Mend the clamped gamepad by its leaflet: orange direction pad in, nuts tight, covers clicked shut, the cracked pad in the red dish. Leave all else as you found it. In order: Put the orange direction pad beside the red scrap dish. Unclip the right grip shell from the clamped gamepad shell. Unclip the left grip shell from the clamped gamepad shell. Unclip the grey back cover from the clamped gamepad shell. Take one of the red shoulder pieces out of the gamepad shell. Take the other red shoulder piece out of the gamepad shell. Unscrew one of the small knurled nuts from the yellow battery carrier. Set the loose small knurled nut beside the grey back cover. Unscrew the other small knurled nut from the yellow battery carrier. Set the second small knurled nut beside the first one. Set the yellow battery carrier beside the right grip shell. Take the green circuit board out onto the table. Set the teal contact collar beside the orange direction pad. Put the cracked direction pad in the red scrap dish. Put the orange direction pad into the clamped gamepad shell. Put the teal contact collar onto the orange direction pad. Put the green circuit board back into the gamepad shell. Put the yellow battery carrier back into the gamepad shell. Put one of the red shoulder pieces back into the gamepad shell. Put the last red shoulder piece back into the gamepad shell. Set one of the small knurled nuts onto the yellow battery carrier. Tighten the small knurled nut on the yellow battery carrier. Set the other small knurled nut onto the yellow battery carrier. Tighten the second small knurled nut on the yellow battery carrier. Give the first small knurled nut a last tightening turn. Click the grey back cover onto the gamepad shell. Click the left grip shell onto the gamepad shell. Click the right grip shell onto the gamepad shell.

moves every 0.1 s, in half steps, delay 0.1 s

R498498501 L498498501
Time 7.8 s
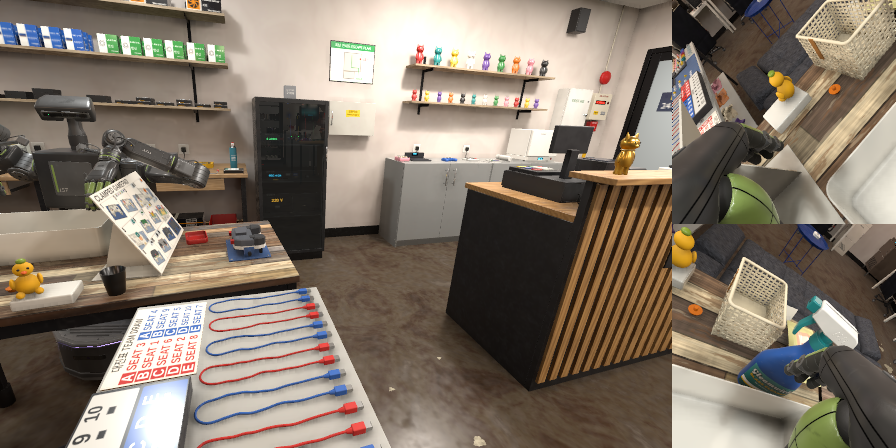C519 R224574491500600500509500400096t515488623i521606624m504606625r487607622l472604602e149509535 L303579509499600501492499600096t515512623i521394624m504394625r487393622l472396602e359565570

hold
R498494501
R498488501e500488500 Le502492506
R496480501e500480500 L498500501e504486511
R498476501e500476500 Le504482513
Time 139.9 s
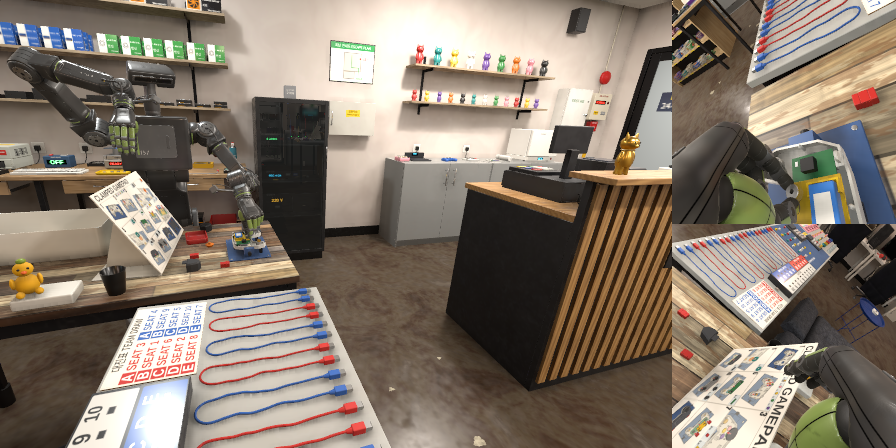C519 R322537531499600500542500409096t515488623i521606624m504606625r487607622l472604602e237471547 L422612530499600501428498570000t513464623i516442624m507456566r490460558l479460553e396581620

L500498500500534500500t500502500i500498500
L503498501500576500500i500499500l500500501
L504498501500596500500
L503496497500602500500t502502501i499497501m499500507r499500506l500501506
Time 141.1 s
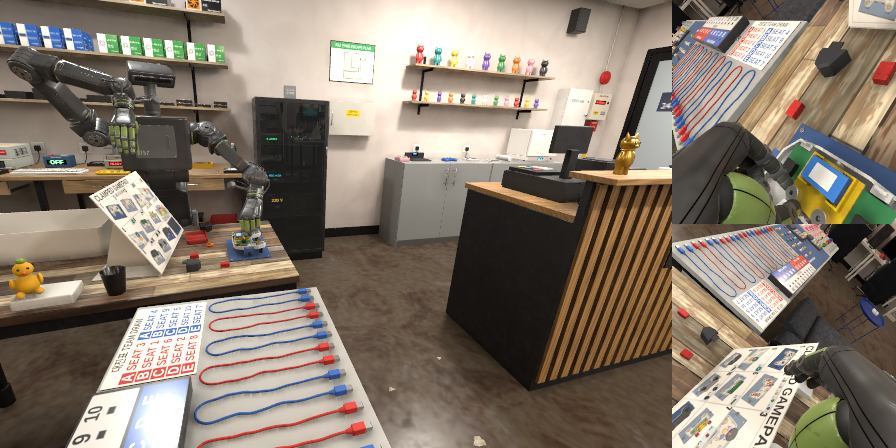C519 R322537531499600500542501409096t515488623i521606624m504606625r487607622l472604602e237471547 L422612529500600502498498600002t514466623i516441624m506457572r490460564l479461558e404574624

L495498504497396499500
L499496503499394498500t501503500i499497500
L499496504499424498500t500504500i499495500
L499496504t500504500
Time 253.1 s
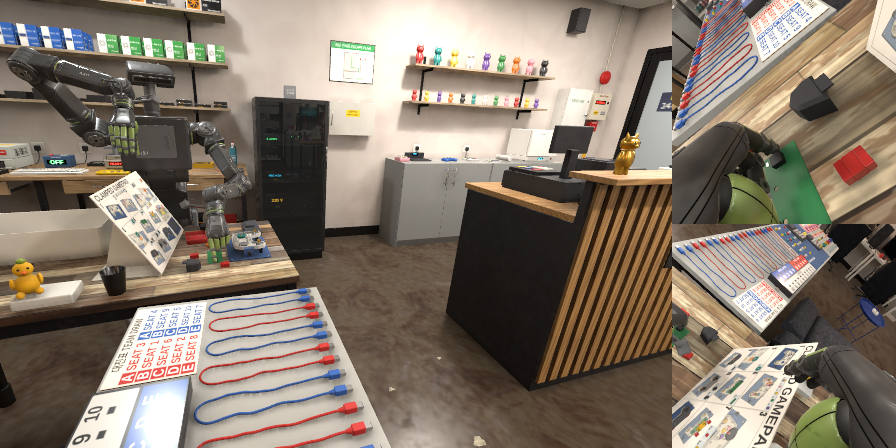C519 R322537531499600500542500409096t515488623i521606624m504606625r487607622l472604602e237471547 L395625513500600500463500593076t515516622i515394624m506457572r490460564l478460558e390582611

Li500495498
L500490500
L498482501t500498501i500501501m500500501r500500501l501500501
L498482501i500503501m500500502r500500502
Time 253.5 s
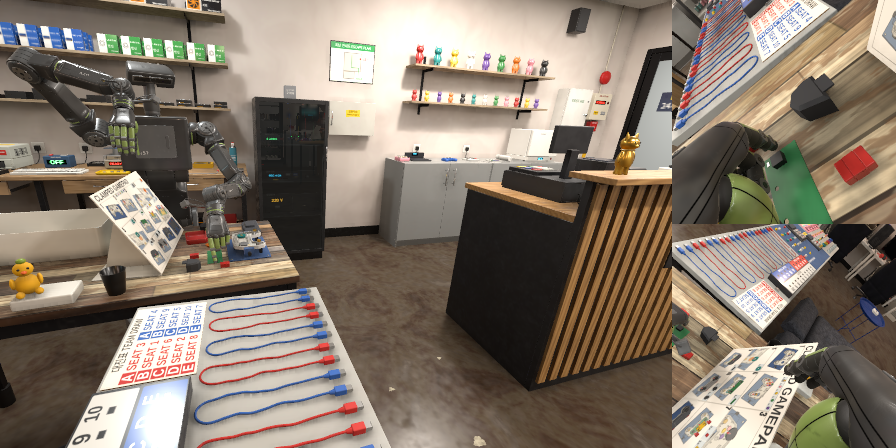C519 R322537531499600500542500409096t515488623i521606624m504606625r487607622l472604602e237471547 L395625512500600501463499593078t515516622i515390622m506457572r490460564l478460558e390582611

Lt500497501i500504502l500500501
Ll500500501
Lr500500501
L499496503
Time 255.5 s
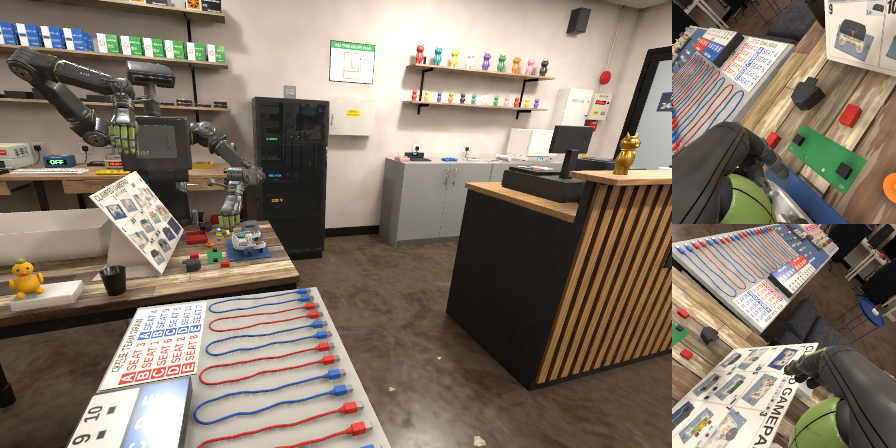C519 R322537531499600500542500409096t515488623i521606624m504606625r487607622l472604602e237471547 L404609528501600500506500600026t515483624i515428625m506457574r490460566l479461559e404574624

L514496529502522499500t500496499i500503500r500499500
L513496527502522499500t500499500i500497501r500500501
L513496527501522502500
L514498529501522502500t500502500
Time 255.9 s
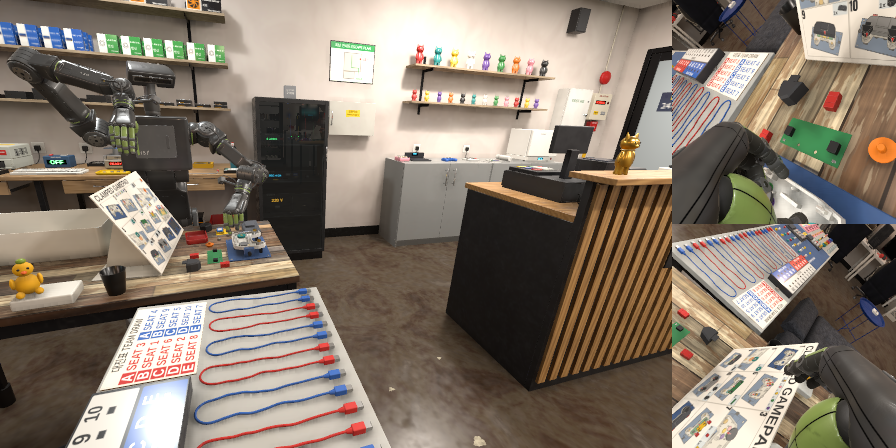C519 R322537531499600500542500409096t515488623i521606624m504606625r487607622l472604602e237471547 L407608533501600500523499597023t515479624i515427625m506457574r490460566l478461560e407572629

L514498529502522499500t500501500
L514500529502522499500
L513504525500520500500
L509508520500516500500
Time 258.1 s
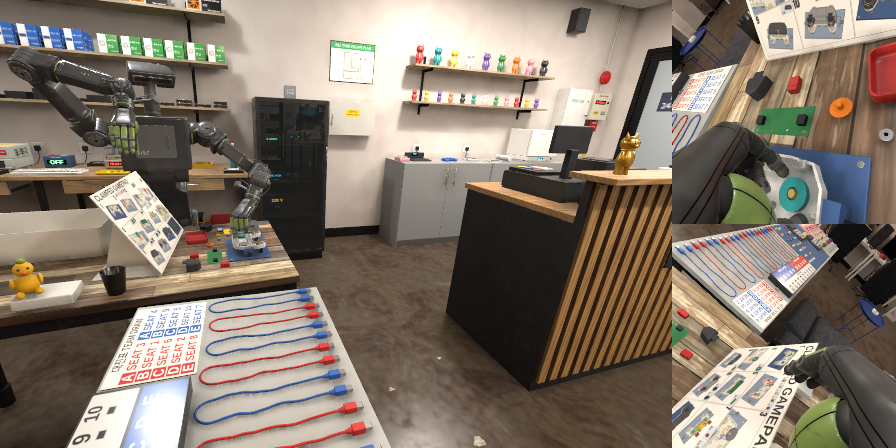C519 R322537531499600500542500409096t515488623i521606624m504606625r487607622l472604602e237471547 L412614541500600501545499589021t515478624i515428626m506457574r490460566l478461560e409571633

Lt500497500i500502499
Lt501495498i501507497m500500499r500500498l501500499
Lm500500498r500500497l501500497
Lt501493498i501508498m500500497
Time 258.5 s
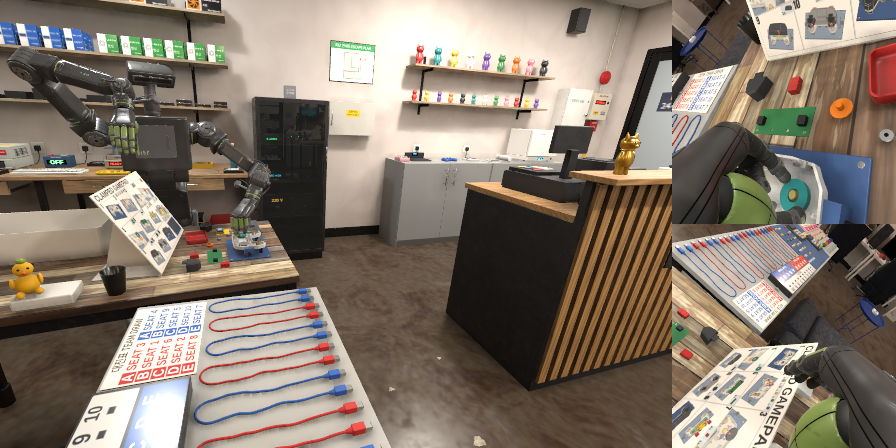C519 R322537531499600500542500409096t515488623i521606624m504606625r487607622l472604602e237471547 L412614541500600501545499589012t515472624i516435625m506457573r490460565l479461559e409571633

Lt501494499i501507499m500500497r500500497
Lt500495499i500506499m500500497l500499498
Lt500495499i500507499m500500497r500499497
Lt500493498i501508498m500500497l500500498
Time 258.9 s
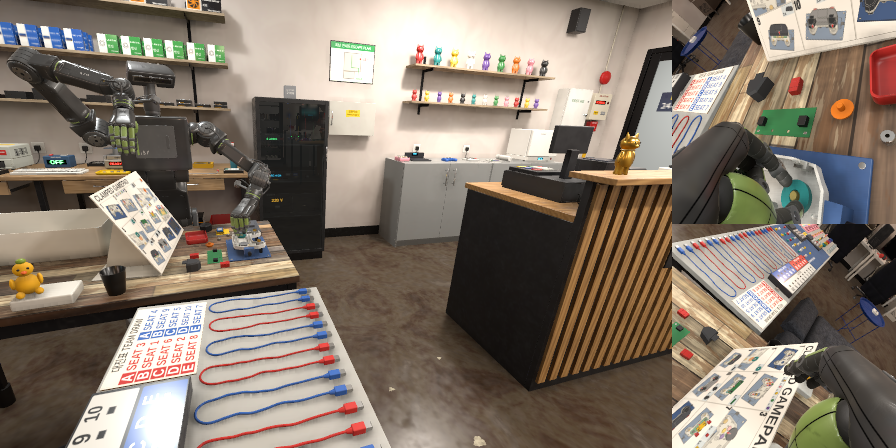C519 R322537531499600500542500409096t515488623i521606624m504606625r487607622l472604602e237471547 L412614541500600501545499589006t516469623i516438624m506457569r490460562l479460556e409571633

Lt500492498i501509498r500499498l500500498
Lt501491498i502509497m500499498r500499498l500499498
Lt501490497i502510496m500499498r500499498l500499498
L497498503t502489497i502512496m500499498r499499498l500499498
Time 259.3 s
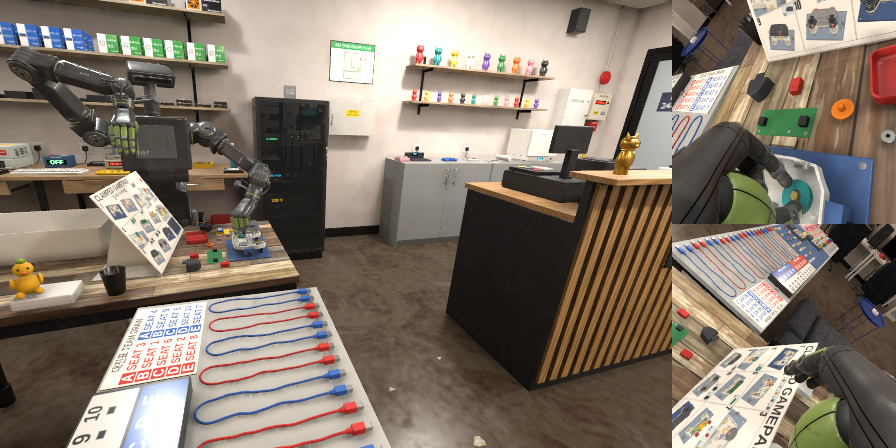C519 R322537531499600500542500409096t515488623i521606624m504606625r487607622l472604602e237471547 L412614541500600501545499589006t515468623i516439625m506456567r490459559l479459554e409571633

L497494503m500499498r499499498
L497488503t502488496m500499498r500499498l500499498
L497484503i502513495m500500498r500499498
L499482503t501494498i501508497
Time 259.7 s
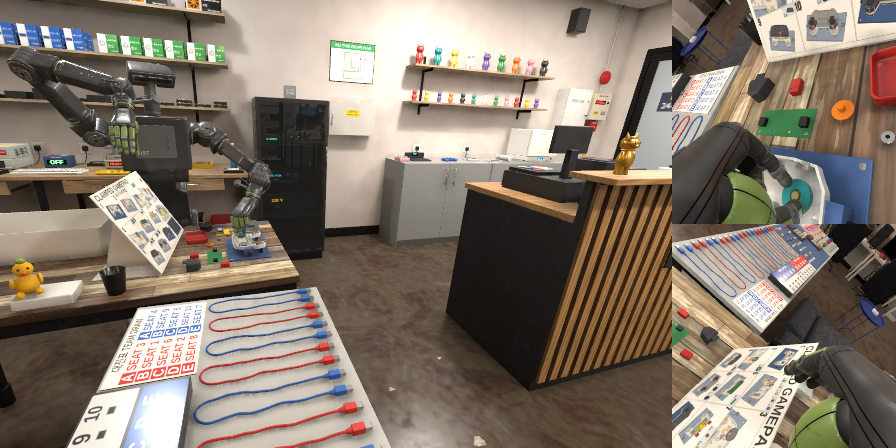C519 R322537531499600500542501409096t515488623i521606624m504606625r487607622l472604602e237471547 L412613541500600501545499589006t515467623i516439625m506455564r490458557l478458552e409571633

L498482501t500498500i500504499m500500499
Lt500498499
hold
hold
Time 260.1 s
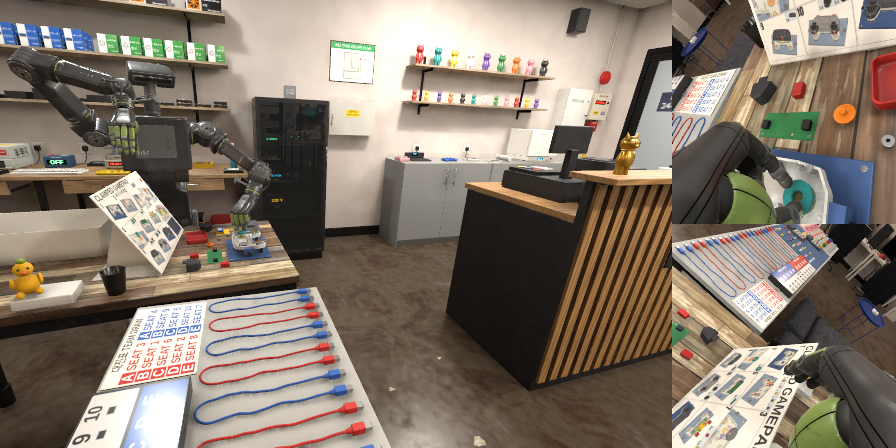C519 R322537531499600500542500409096t515488623i521606624m504606625r487607622l472604602e237471547 L412610542500600501545499589006t515468623i516440624m507455563r490457556l478458551e409570633

L496476499m500500501
L490456495
L480450490
L465458484501498502500
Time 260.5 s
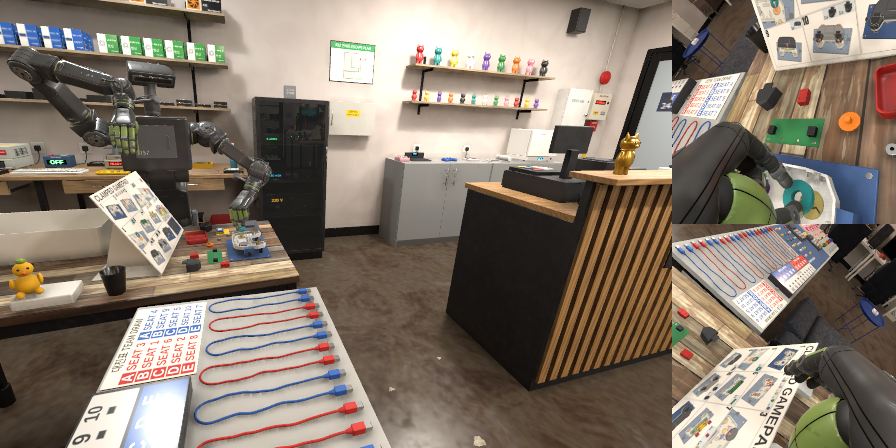C519 R322537531499600500542500409096t515488623i521606624m504606625r487607622l472604602e237471547 L411605541500600501545499589007t515469623i516440624m507455563r490457556l478458551e410569632

L452468476
L441480469503500501500
L430492462503500503500e484504459
L422504457501500504500e479508456
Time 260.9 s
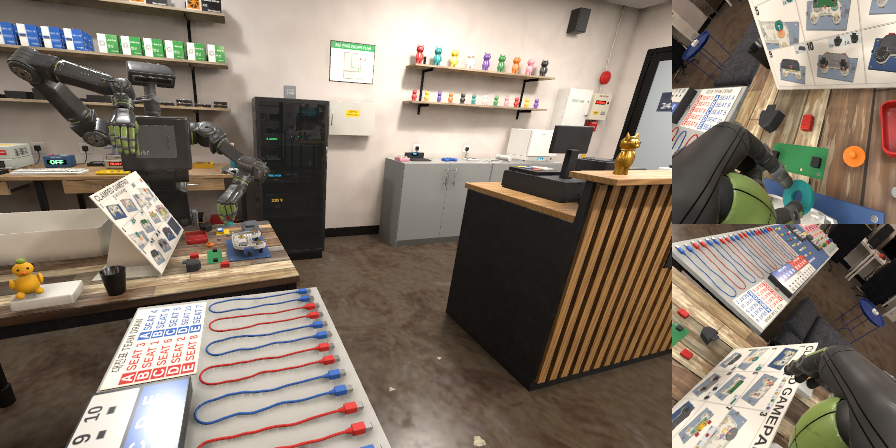C519 R322537531499600500542500409096t515488623i521606624m504606625r487607622l472604602e237471547 L400600535499600503545498590007t515469623i516440624m507455564r490457556l478458551e409568627

L414514453
L410522452501500502500
L418528458501500504500
L432534466
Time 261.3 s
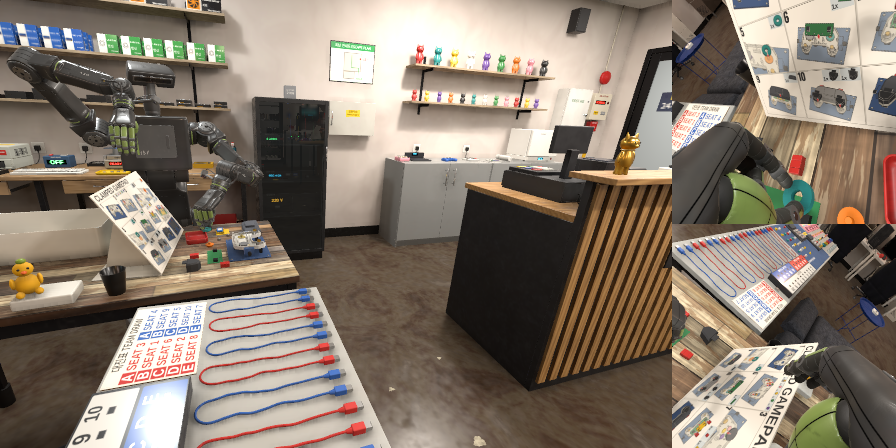C519 R322537531499600500542500409096t515488623i521606624m504606625r487607622l472604602e237471547 L382604524496600504545498590007t515469623i516440624m507455564r490457556l478458551e403571616

L446540472501498502500
L456546477
L470552485499500503500
L480554490
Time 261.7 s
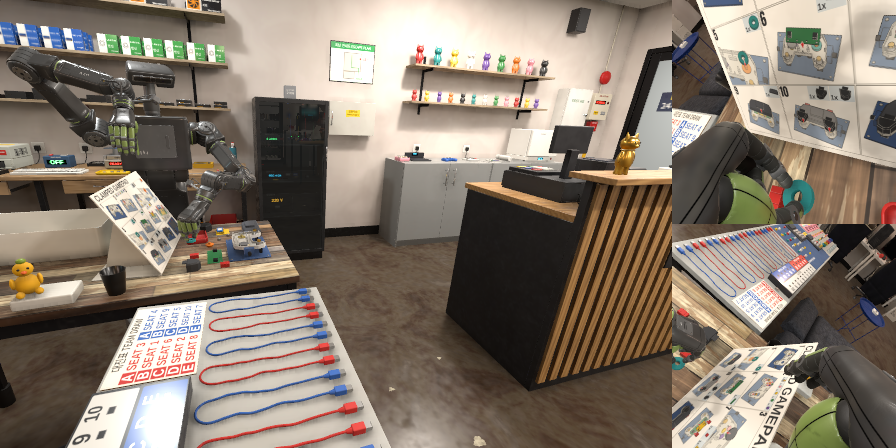C519 R322537531499600500542500409096t515488623i521606624m504606625r487607622l472604602e237471547 L371613518495600505544498590007t515468623i516440624m507455564r490457556l478458551e396575610

L490544495
L494532500
L499518503
Lr500500501l500500501
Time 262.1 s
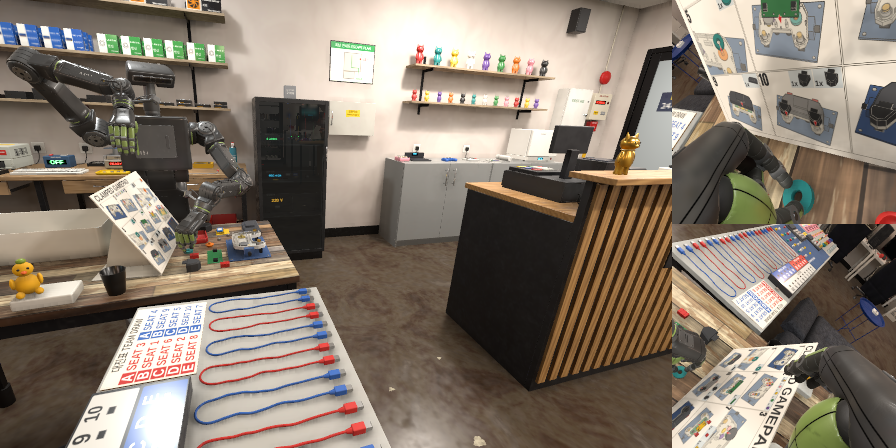C519 R322537531499600500542500409096t515488623i521606624m504606625r487607622l472604602e237471547 L369623517494600505544499590007t515469623i516440624m507455564r490457556l478458551e392579609

L501500502t500499500i500500499m500500502r500501502l501501502
Lt500505501i500494501m500501503r500503504l501501503
Lt500508501i500491501m500501506r500501504l501503505
Li499490501m500501508r500501507l501502506
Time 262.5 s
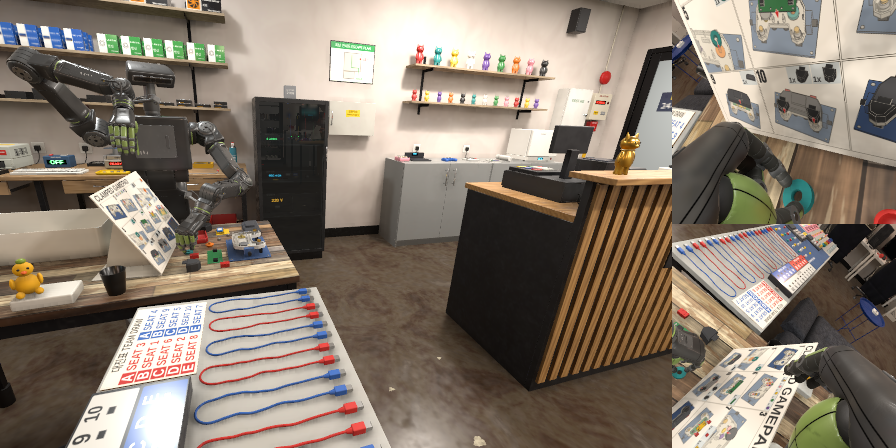C519 R322537531499600500542500409096t515488623i521606624m504606625r487607622l472604602e237471547 L369623517494600504544499590009t515470624i516437625m507456566r490459559l479459553e392579610

Lt500506501
Lt500502500i500498500m500500505r500501504l500500503
Lr500500502
L498496501i500501500
L498490501
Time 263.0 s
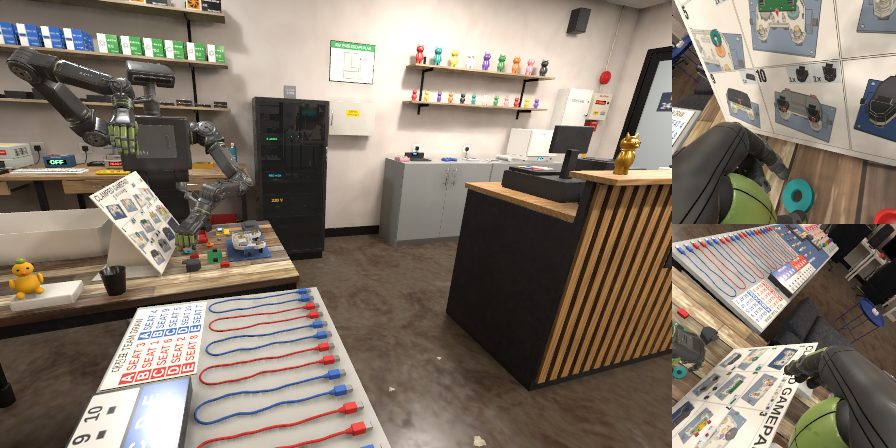C519 R322537531499600500542500409096t515488623i521606624m504606625r487607622l472604602e237471547 L369623517494600504544499590019t515477624i515429625m507456574r490460566l479461559e392579610

L498482501
L499476503
L499476503
L500484500
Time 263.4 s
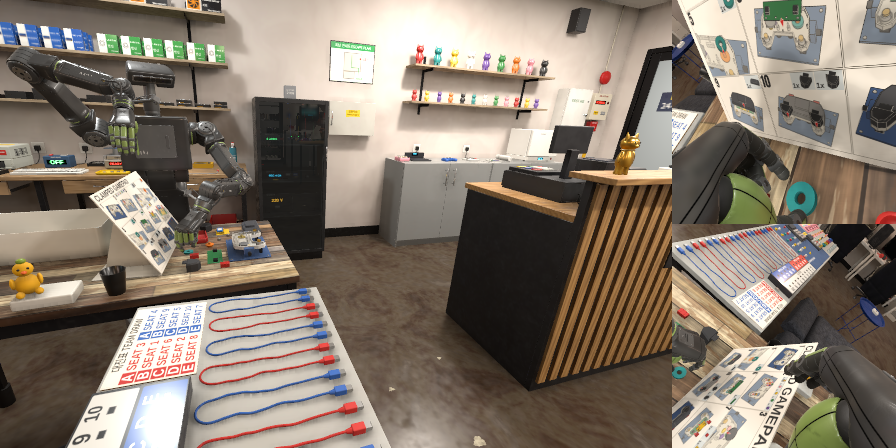C519 R322537531499600500542500409096t515488623i521606624m504606625r487607622l472604602e237471547 L369621517494600504544499590019t515476624i515430625m507456574r490460566l479461559e392579610

hold
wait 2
Lt500501501i500498501
Lt499509502i499490502
Lt499521502i499477501
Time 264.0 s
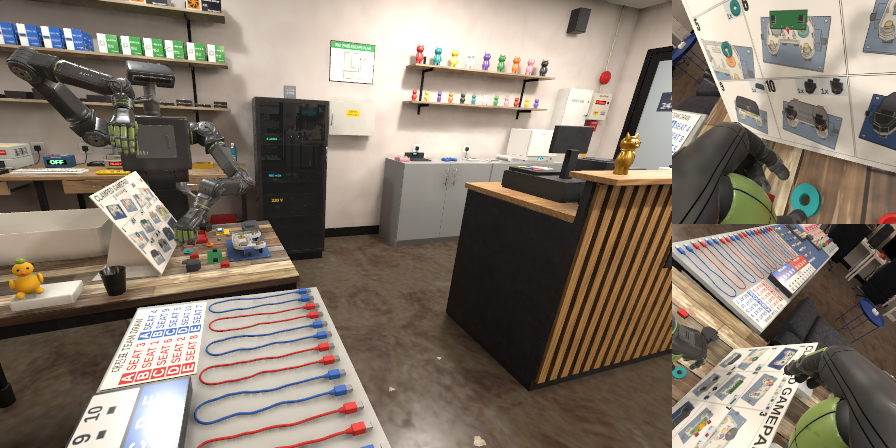C519 R322537531499600500542500409096t515488623i521606624m504606625r487607622l472604602e237471547 L369619517494600504544499590019t515477624i515429625m507456574r490460566l479461559e393578609

Lt500530499i500471498
Lt501527497i501476497
Li501486497
hold
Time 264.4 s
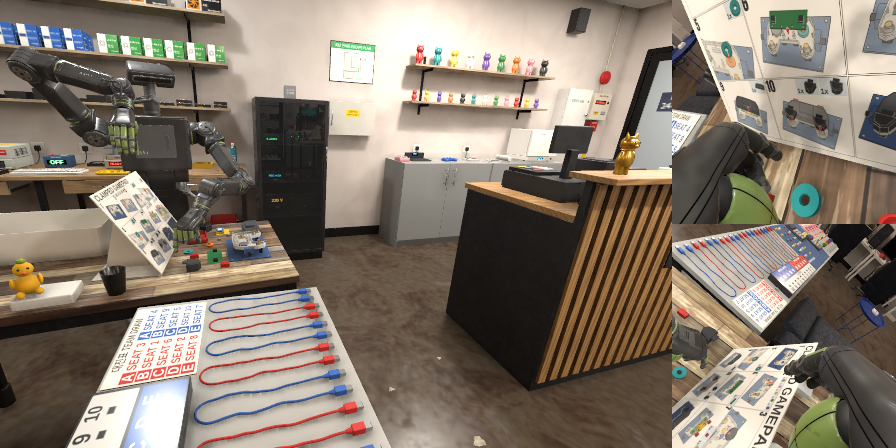C519 R322537531499600500542500409096t515488623i521606624m504606625r487607622l472604602e237471547 L369619517494600504544499590062t515505625i515400625m507456574r490460566l479461559e393578609

hold
hold
L504486505t500489501i500512502
L511476509
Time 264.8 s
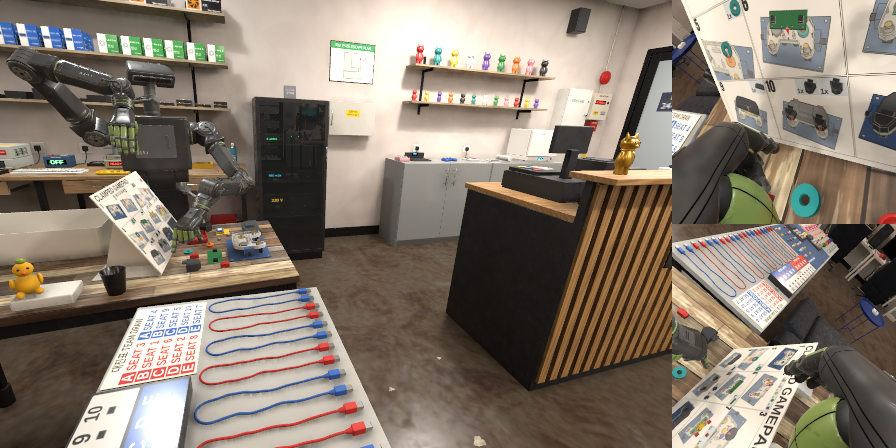C519 R322537531499600500542500409096t515488623i521606624m504606625r487607622l472604602e237471547 L369619517494600504544499590072t515512623i515394624m507456574r490460566l479461559e393578609

L518476511499502498500t500487501i500513501
L522484514t500490496i500511492
L527490516500502500500t500489489i500511488
L527494518500502500500t500487483i501511483
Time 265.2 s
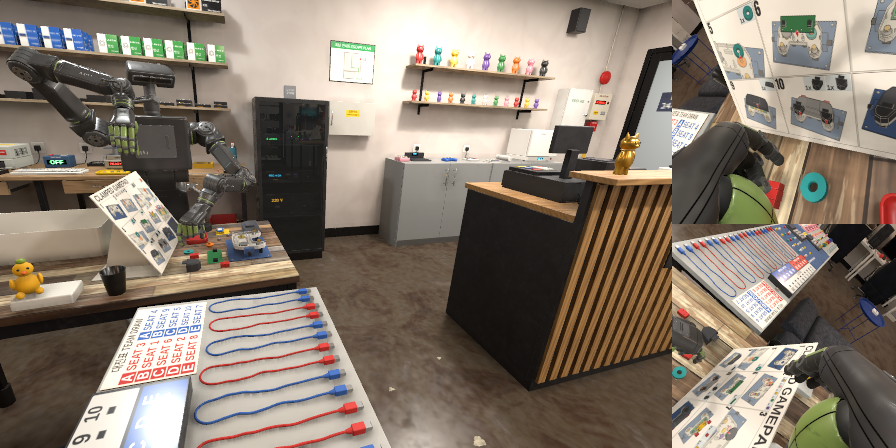C519 R322537531499600500542500409096t515488623i521606624m504606625r487607622l472604602e237471547 L374615519495600504545499589045t516495623i515414622m507456574r490460566l479461559e396576611

L527494516499502498500i501510489
L527494516499504498500t501488491i501510494
L527496516t501489497i501510499
L527496516500502500500t501490499i501512500
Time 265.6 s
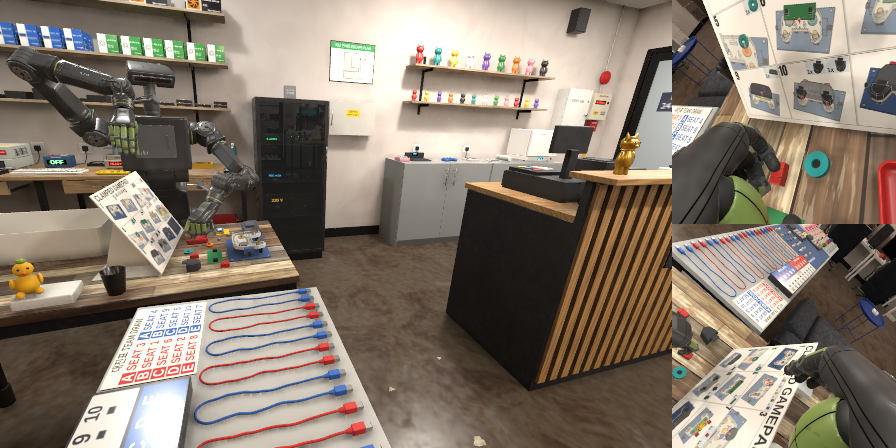C519 R322537531499600500542500409096t515488623i521606624m504606625r487607622l472604602e237471547 L380614523496600504547499588025t516481607i516427608m507456574r490460566l479461559e398575614

L527496516499502498500t501492500i501505500
L529494516499502498500t501494500i501505500
L527494516499504498500
L527496516t499505499i500503499
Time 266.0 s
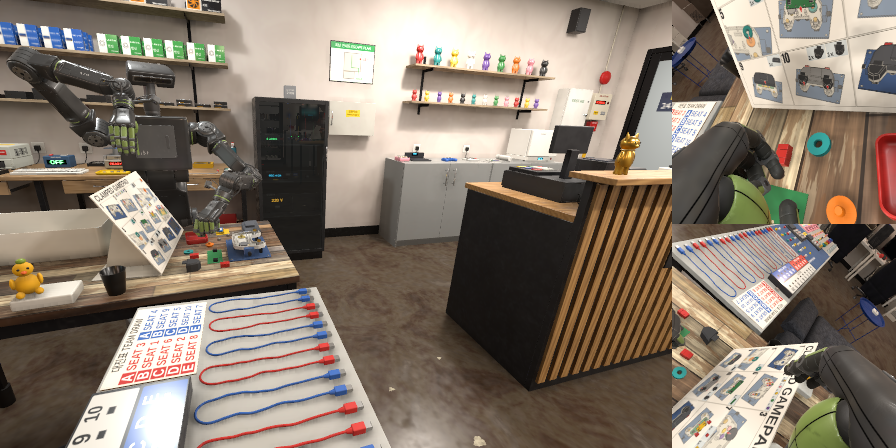C519 R322537531499600500542500409096t515488623i521606624m504606625r487607622l472604602e237471547 L386613526497600503548499588010t518471607i518435608m507456574r490460566l479461559e401574618

L527496516500502500500t500501499i501506498m500500498r500500498l500500499
L527496516500502500500i500501500m499500500r500501500l501500500
L527496518499502498500t500496499i500503499m500500499r500500499l500500499
L527496516499502498500t500497501i499498501m500500501r500500501l500500501
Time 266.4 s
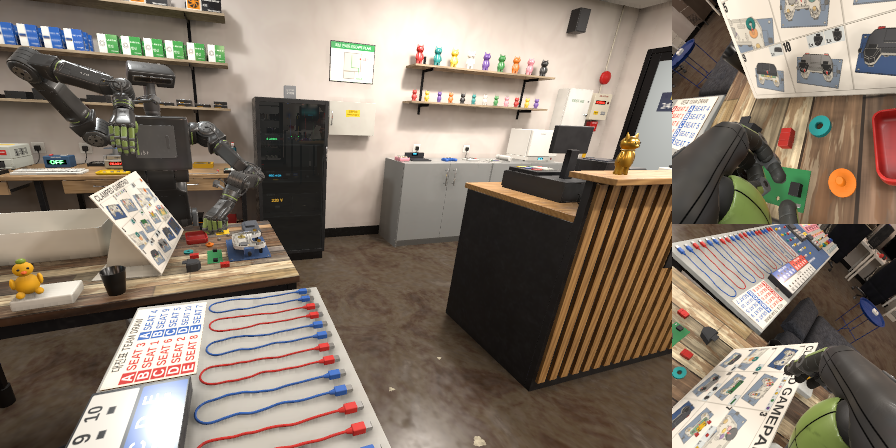C519 R322537531499600500542500409096t515488623i521606624m504606625r487607622l472604602e237471547 L392613530497600503550499587009t517471606i518439607m506456574r490460565l479461559e403573621

L527496516499502498500t500499500i500501500
L527496516497504499500t500499501i500498501
L527496516
L527494516500502500500
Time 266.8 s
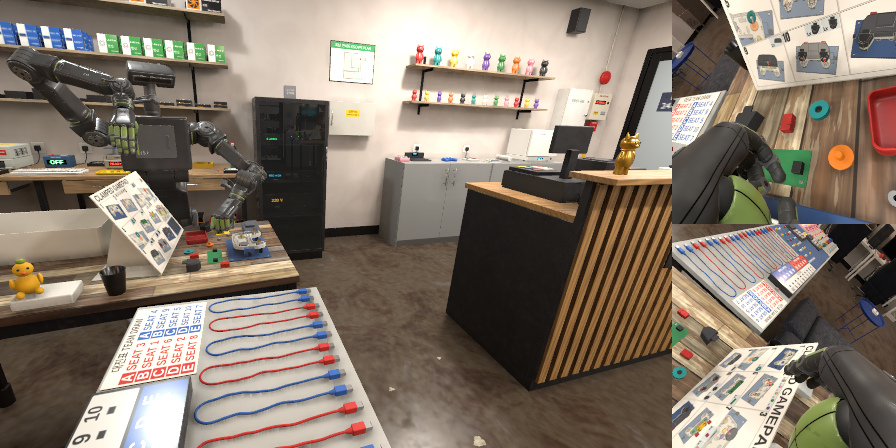C519 R322537531499600500542500409096t515488623i521606624m504606625r487607622l472604602e237471547 L399612533498600502552499585007t517469606i518439608m506456574r490460566l478461560e405572624

L527494516499502498500
L526494514499502498500
L527496516499502498500
L527498516499504498500
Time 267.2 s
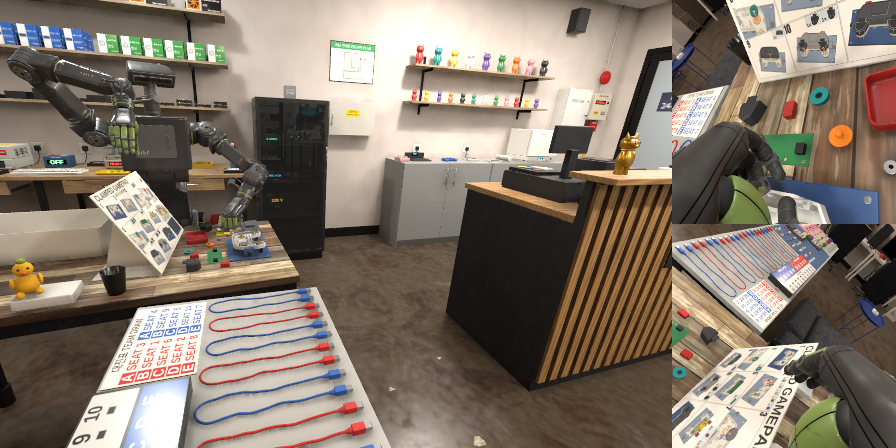C519 R322537531499600500542500409096t515488623i521606624m504606625r487607622l472604602e237471547 L405612536499600501553499585007t517469607i518438608m506456574r490460566l478461560e407571627

L527500516
L524504515
L519512513500502500500
L514518510
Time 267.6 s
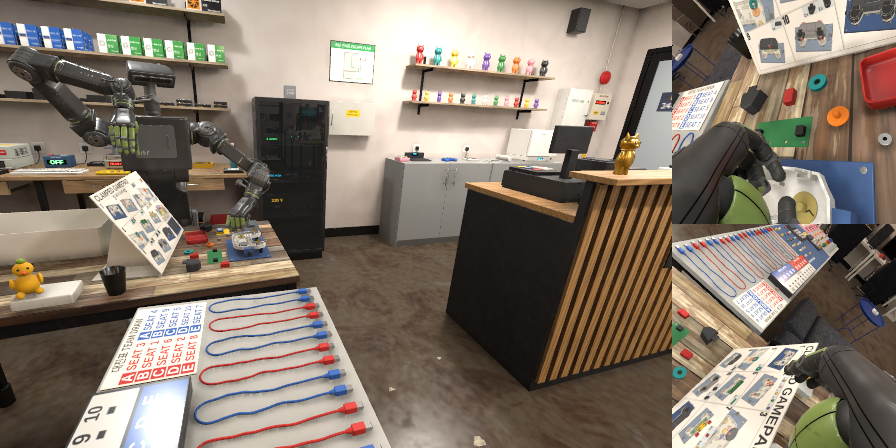C519 R322537531499600500542500409096t515488623i521606624m504606625r487607622l472604602e237471547 L411613540500600501554499584007t517469607i518438608m506456574r490460566l478461560e408570629

L506512504
L501502502499500498500
hold
hold
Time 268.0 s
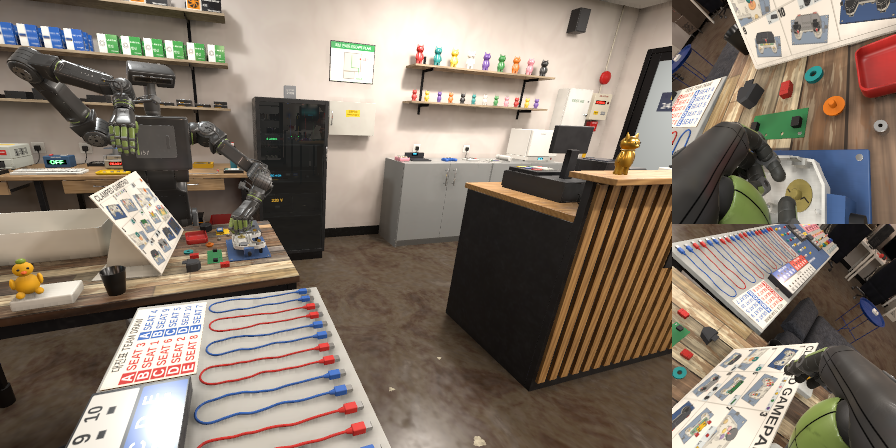C519 R322537531499600500542500409096t515488623i521606624m504606625r487607622l472604602e237471547 L412615540500600501555500583007t517469607i518438608m506456574r490460566l478461560e408571630

L496502501
L496508501
L496516501
L496518501
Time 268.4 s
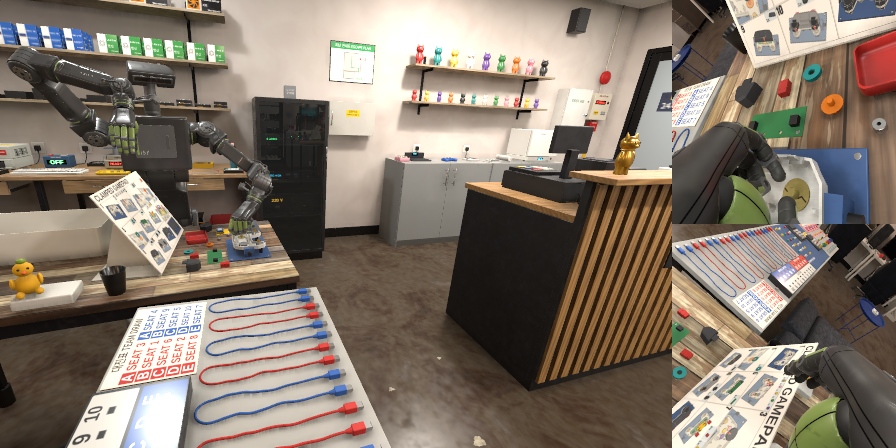C519 R322537531499600500542500409096t515488623i521606624m504606625r487607622l472604602e237471547 L412617540500600501555499583007t517469607i518438608m506456574r490460566l478461560e408571630

L496514501
L499506503
hold
hold
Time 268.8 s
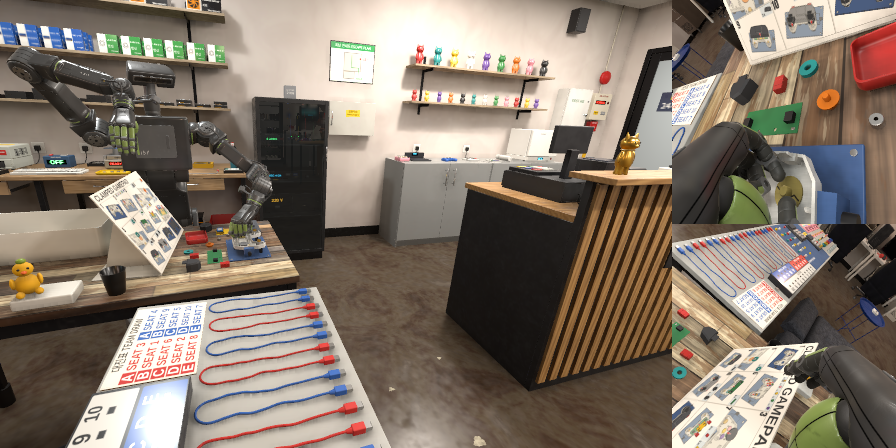C519 R322537531499600500542500409096t515488623i521606624m504606625r487607622l472604602e237471547 L412620541500600501555500583007t517469607i518438608m506456574r490460566l478461560e407572630

L498498501t500495500i500505500
hold
Li500505500
Lt500502499i500505500
Lt500502499i500501499
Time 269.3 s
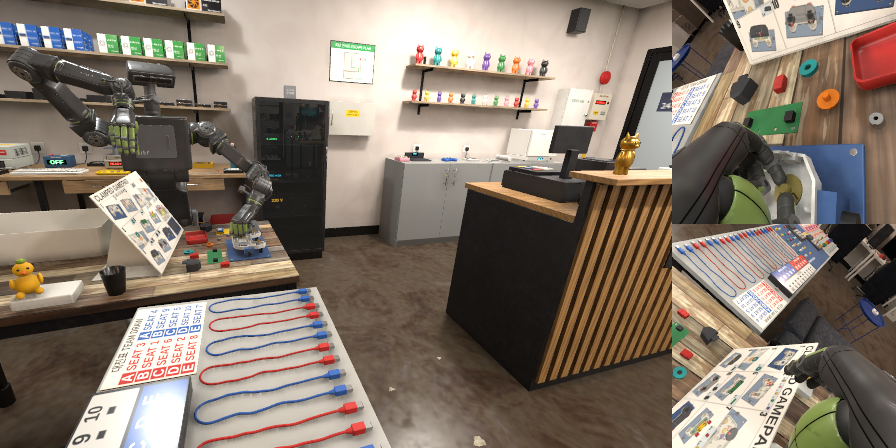C519 R322537531499600500542500409096t515488623i521606624m504606625r487607622l472604602e237471547 L412620541500600501555499583001t517465607i518442608m506456574r490460566l478461560e407572630

Lt501498498i501502498m500500498r500500498l501500498
Lt501495498i501503498m500500497r500500497
Lt501496498m500500497l501500497
Lt500496499i500504499m500500497r500500497l501500497
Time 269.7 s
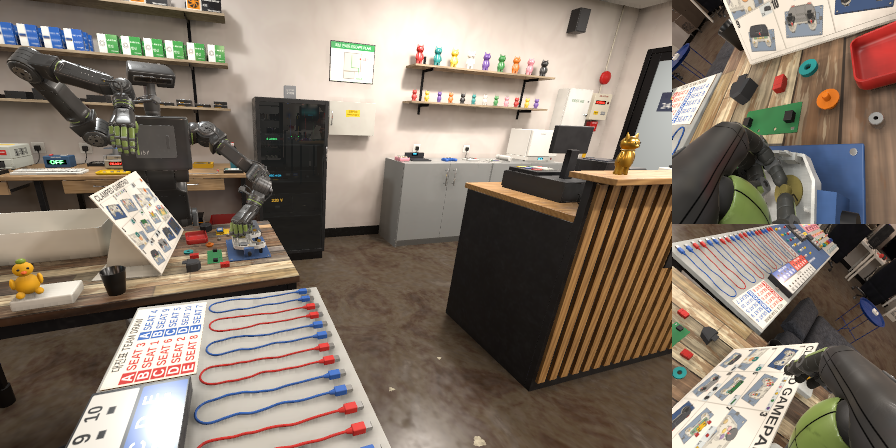C519 R322537531499600500542501409096t515488623i521606624m504606625r487607622l472604602e237471547 L412620541500600501555499583000t518465606i519444607m507456573r490460564l479461558e407572630

L498492501i500505498m500500497r500500497
L498488501m500500497r500500497l500500498
L498486501i501504498m500500497r500500497l500500498
L498484501t500498499i500502499m500500497l500500498
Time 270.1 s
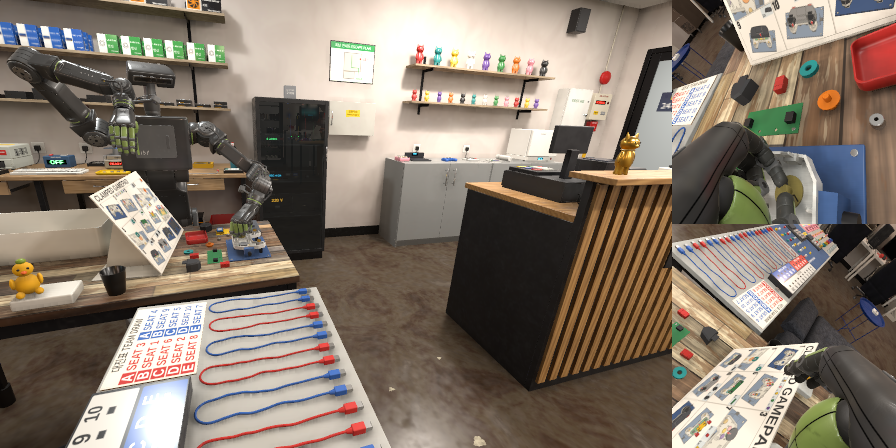C519 R322537531499600500542500409096t515488623i521606624m504606625r487607622l472604602e237471547 L412619541500600501555499583000t517465606i519445607m507456569r490460561l479461555e407572630

L498484501r500499499l500499499
L498486501r499498500
Lm500500501
Ll500500501
